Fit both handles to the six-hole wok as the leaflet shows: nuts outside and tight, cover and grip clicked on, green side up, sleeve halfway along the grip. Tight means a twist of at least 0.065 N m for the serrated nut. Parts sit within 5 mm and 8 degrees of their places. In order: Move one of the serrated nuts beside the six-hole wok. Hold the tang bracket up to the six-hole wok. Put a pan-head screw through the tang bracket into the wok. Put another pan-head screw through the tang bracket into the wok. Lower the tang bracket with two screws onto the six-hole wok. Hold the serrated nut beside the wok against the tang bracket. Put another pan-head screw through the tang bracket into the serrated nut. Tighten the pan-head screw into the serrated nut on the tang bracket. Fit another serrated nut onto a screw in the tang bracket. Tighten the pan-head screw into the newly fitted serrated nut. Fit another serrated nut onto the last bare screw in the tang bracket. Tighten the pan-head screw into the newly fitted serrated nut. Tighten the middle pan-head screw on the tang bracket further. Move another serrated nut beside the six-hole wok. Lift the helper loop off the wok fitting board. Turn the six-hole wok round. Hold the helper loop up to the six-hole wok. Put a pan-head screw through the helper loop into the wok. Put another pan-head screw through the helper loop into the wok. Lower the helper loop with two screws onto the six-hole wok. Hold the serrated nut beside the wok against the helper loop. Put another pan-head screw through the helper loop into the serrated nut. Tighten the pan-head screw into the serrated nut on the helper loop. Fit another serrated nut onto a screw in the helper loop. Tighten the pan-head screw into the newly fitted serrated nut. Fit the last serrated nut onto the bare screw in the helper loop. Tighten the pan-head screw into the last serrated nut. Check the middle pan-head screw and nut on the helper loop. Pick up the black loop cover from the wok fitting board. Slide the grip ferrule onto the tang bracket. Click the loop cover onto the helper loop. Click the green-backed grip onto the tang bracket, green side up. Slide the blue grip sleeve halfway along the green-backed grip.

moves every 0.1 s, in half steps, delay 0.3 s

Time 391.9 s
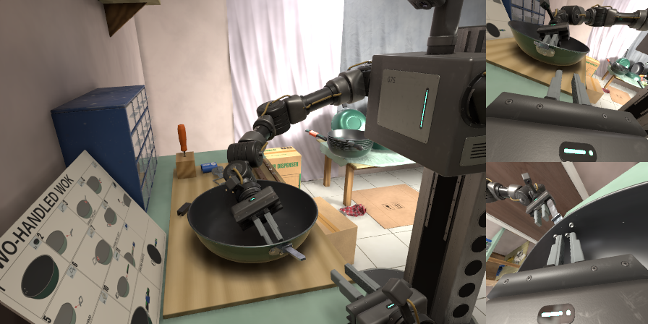C521 R513598384536532412409533475013e521558500 L540596362463508592592487538020e624550303

R484408541 L514464535499496461500
R484422551506500499500 L510468541499494461500
R480440567519502498500 L507472548498494461500
R477456579530506497500 L505474553498492461500
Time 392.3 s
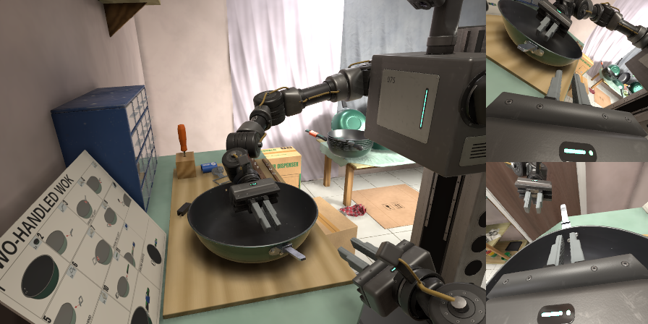C521 R512588388535532412407500463013e519550504 L545587367464519591583462541020e631541302

R476468591536508497500 L500478562498490461500
R477478597538508496500 L497482565498490461500e469490499
R476482599539510498500 L495484566498490461500
R476484599539510498500 L493486565498488461500
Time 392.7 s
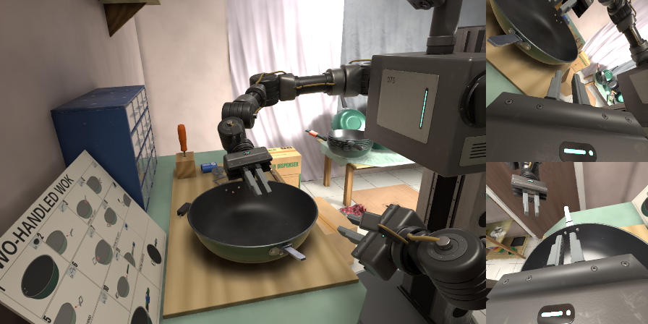C521 R508577402533544416406506466013e515536516 L546582377466530589568442545020e632538301

R476482599539512499500 L494490564498486463500
R476482599538512500500 L494490564498486463500
R476482599538512500500 L494490562497486464500
R474482600538514500500 L492490563496484462500
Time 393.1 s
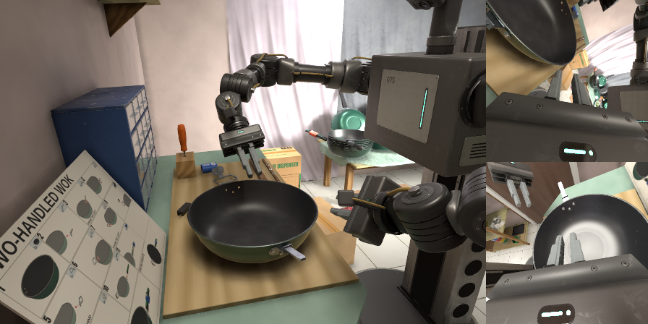C521 R503573422529563428404516476013e516520527 L545579391469541586546427551020e625537302

R474480600536516501500 L490490564497482464500
R475480602537516503500 L489492562497482464500e417478521
R476480601537516503500 L486496560495482465500
R474480600537516505500e529432504 L483498559495480465500
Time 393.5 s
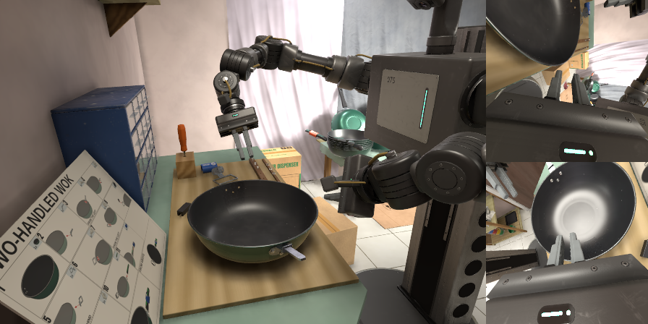C521 R498569442522580444403520490013e519506534 L544577403472551581520420557020e612536304

R474480600536516506500 L480500558496480467500
R474478600536516506500 L478502557496478467500
R475478602535518508500 L473504556494478468500
R475478602535520508500 L471506555494478468500
